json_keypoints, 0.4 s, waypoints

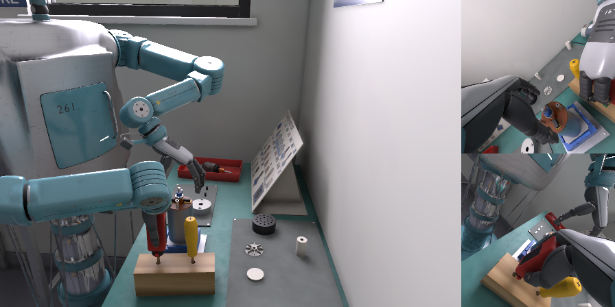R 398 -70 149, -2 5 -100, -49 87 5, 36, tips 15 19 124, 24 70 124, 7 71 125. L 372 65 203, 0 -1 -100, -92 -39 0, 85, tips 15 3 125, 24 -97 125, 6 -96 126. Base. Camera 832 -574 619, -40 83 -38, 90 44 1
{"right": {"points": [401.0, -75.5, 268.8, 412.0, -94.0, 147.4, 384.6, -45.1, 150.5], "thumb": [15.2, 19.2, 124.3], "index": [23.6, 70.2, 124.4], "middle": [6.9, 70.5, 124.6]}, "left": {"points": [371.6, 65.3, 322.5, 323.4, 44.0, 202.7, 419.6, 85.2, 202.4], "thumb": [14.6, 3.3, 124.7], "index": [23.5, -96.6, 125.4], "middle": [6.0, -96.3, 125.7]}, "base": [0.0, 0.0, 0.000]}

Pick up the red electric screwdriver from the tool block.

{"right": {"points": [401.2, -75.1, 286.2, 408.1, -86.7, 165.2, 388.0, -50.6, 167.7], "thumb": [18.2, 50.5, 115.1], "index": [22.3, 58.3, 121.5], "middle": [6.1, 56.4, 119.6]}, "left": {"points": [373.1, 130.9, 342.7, 324.6, 109.6, 222.9, 421.2, 151.0, 222.6], "thumb": [14.7, 3.1, 124.8], "index": [23.5, -96.8, 125.4], "middle": [6.0, -96.6, 125.7]}, "base": [0.0, -0.1, 0.000]}
